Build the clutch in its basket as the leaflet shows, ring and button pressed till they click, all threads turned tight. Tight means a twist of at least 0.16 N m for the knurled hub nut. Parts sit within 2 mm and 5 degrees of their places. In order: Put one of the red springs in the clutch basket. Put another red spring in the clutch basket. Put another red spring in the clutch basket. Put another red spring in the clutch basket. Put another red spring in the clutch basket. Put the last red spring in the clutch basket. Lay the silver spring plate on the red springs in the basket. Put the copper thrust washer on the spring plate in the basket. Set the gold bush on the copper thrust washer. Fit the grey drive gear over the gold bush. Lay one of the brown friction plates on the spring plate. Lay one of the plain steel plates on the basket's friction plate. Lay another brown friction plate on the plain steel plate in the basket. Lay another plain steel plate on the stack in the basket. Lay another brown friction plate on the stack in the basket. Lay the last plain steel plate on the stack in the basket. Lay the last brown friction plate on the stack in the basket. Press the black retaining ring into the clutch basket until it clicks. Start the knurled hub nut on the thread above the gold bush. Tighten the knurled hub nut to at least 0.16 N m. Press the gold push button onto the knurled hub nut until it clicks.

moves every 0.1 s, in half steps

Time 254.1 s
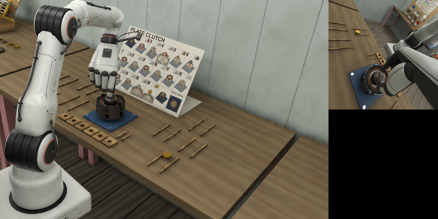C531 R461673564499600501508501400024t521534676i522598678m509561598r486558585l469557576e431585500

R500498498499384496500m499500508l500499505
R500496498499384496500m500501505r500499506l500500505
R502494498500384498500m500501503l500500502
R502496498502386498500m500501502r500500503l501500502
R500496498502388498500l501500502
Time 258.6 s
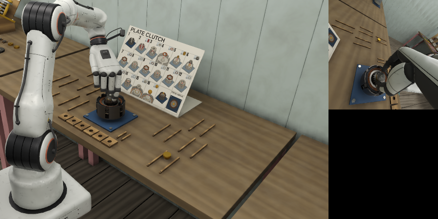C531 R461674564499600500556501417024t521535676i522599678m509562605r486557592l470555584e425581493

R500496498500386498500m500500501
R500496498501390496500
R500496498502388498500
R500496498502392500500
R500496498504396499500
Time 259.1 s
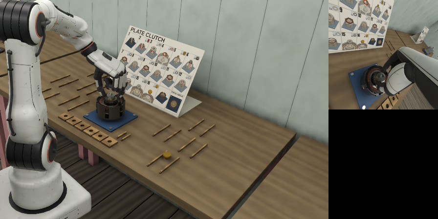C531 R461674564499600498600501507023t521535676i522599678m509562605r486557594l470555585e419573465

R500496498504404499500
R500496498504410499500i499500500
R502496498504430499500t500506500i499495500
R502496498506458499500t501510500i500489500
R500496500504486499500t500506500i500492500
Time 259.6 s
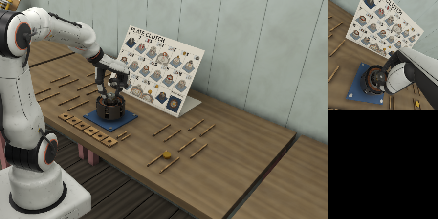C531 R461674564500600499576501565015t521540677i522592678m509562605r486557594l470555585e416574446

R502498498504512499500t501502499i501498499m500500499r500500499l501500499
R500500498502544500500t501507498i501495498m500500496r500500496l501501496
R500500498500572502500t502513496i502490496m500499495
R500498500500588500500m500500495r500500496l501501496
R500498500500598500500t502514497i501488497m500500495r500500496l501501496
